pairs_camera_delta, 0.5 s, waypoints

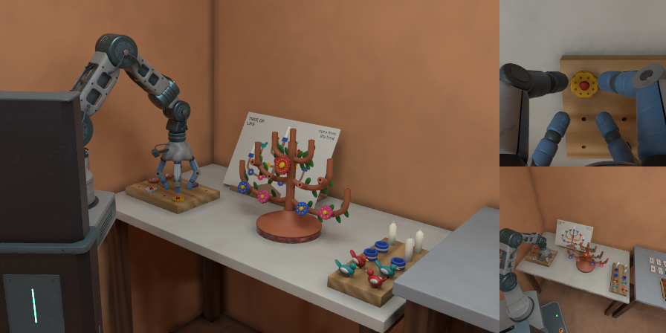R -245 63 1856, -2 95 30, -9 -30 95, 53, tips 0 -35 157, 36 0 157, 0 36 157, -36 0 157. Base. Camera 712, 2 -95 -30

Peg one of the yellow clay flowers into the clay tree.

position x=-4 y=+40 z=+14 rotation rx=+0.1 ry=+0.0 rz=-0.1 grip=-1 index index_x=+0 index_y=+0 index_z=+0 middle middle_x=+0 middle_y=+0 middle_z=+0 ring ring_x=+0 ring_y=+0 ring_z=+0
